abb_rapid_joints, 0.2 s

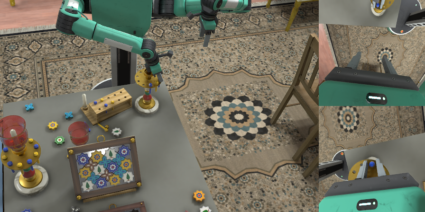R joints 111 -2 -106 88 -59 56 -23, 488 214 1033, -8 34 -94, 97 23 0, 26. L joints 138 66 -102 104 -63 115 -40, 457 401 1260, 1 0 -100, -99 -14 -1, 65. Torso joints 608. Base. Camera 1793 105 2298, -66 6 -75, 1 100 7
T_ROB_R: MoveAbsJ [111.4,-2.0,-105.6,87.6,-59.2,56.3,-23.0], vmax, fine, tool0;
T_ROB_R: g_MoveTo 25.8;
T_ROB_L: MoveAbsJ [137.5,66.1,-102.0,104.2,-63.1,115.1,-39.9], vmax, fine, tool0;
T_ROB_L: g_MoveTo 65.0;
Set_torso [608.1];
Set_base [0.0,0.0,0.0];

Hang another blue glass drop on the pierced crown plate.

T_ROB_R: MoveAbsJ [111.4,-2.1,-105.7,87.5,-59.1,56.3,-23.1], vmax, fine, tool0;
Set_base [0.1,0.0,0.0];
